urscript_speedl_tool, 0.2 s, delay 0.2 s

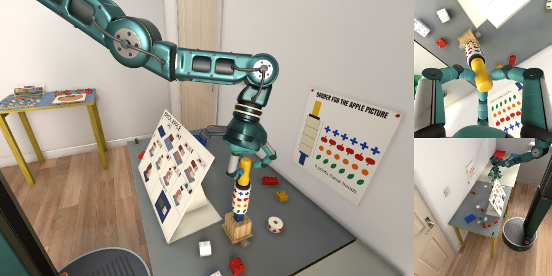R 109 317 438, 17 96 23, 60 -28 75, 32, tips 0 -25 136, 21 12 136, -21 12 136. Base. Camera 1304, 1 47 88, 100 -2 0

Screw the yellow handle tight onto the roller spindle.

speedl(in_tool([0.004, 0.002, 0.000, -0.01, 0.61, -2.04]), a=5)
rq_move(201)
set_thumb([0.000, 0.000, 0.000])
set_index([0.000, 0.000, 0.000])
set_middle([0.000, 0.000, 0.000])
set_base([0.000, 0.000, 0.00])
